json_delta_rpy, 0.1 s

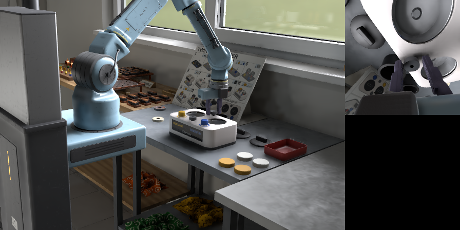R 523 -87 98, 1 1 -100, -96 27 -1, 34. Base. Camera -598 -1191 556, 61 74 -29, 78 -63 2

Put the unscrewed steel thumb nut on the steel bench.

{"arm": {"position": {"x": -2.6, "y": -2.0, "z": -0.6}, "rotation": {"roll": -0.2, "pitch": -0.2, "yaw": -12.6}}}
